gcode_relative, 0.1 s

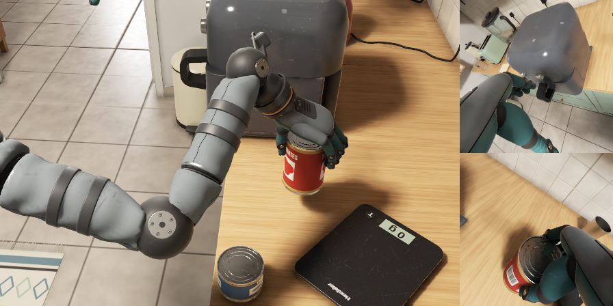R 549 -352 137, 12 12 -99, 73 -68 1, 67, tips 15 8 125, 21 90 126, 4 90 125, -12 85 121, -27 86 109. L 418 -21 359, 0 0 -100, -100 0 0, 96, tips 15 12 123, 21 -106 124, 4 -106 125, -13 -107 122, -28 -104 102. Camera 18 -768 697, 49 58 -65, 76 -65 0

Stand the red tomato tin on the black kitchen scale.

T1 G91 G1 X-4.1 Y-23.8 Z-0.5 A0.2 B0.2 C-2.5 S51.8
